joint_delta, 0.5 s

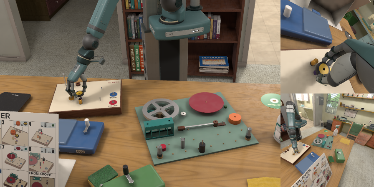R joints 59 46 96 1 0, 397 -536 93, 0 0 -100, 52 -86 0, 34, tips 15 22 125, 24 70 125, 6 72 125. Torso joints 624. Base. Camera 1677 -440 924, -81 12 -57, 19 98 -6

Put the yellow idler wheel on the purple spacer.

R500524495481500485t500507499i500498500m500496499 B500500500
